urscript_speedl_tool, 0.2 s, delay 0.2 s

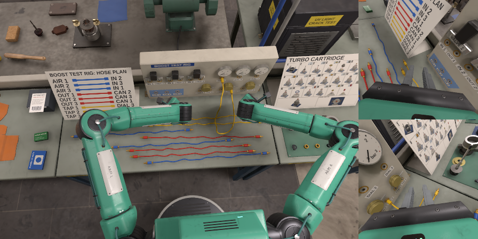R 392 1077 526, 52 68 51, 66 5 -75, 24. L -101 1071 494, -57 69 44, 57 -6 82, 24. Base. Camera 1270, 0 93 37, 100 0 0

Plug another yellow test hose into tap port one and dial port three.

speedl(in_tool([-0.049, -0.008, 0.056, -0.52, 0.03, 0.43]), a=5) # right
rq_move(200) # right
speedl(in_tool([0.011, -0.050, 0.135, 0.59, 0.08, -0.41]), a=5) # left
rq_move(200) # left
set_base([0.000, 0.000, 0.00])
